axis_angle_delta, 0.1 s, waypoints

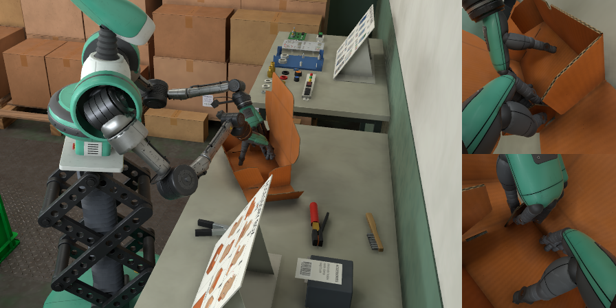R 526 48 26, 2 1 -100, 90 43 2, 92, tips 26 -5 125, 21 106 124, 3 99 126, -12 107 122, -28 103 103. L 548 148 40, 32 1 -95, -5 100 -1, 0, tips 15 -41 123, 21 -53 125, 2 -51 124, -12 -50 121, -27 -49 109. Base. Camera 157 -1586 993, 15 86 -49, 99 -16 2

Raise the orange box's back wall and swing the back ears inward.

right position: 0.2 -0.7 1.4; rotation: 0.07 -0.04 1.00 5.9; gripper: 9.3; thumb: -0.1 -0.1 0.0; index: 0.0 0.0 0.0; middle: 0.1 0.2 0.0; ring: 0.0 -0.1 0.0; little: 0.0 0.1 -0.1
left position: 0.1 0.3 -1.1; rotation: 0.21 0.93 0.29 1.0; gripper: 0.1; thumb: 0.5 -3.5 -2.0; index: -0.2 2.2 -1.1; middle: 0.3 1.0 -0.5; ring: 0.1 0.4 -0.2; little: 0.0 0.0 0.0
base: 0.0 0.0 0.0
